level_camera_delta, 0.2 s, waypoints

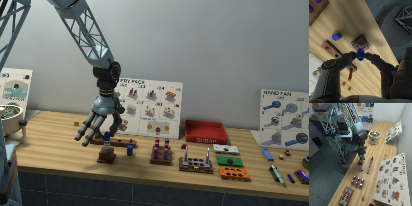R -169 531 1010, 0 100 0, -71 0 -71, 22, tips 0 -24 176, 30 122 159, 0 22 178, -30 120 161. Camera 654, 2 35 94, 100 -6 0

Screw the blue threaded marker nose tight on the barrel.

R500500500500533500484t500512495i500492506m500480492r500492506
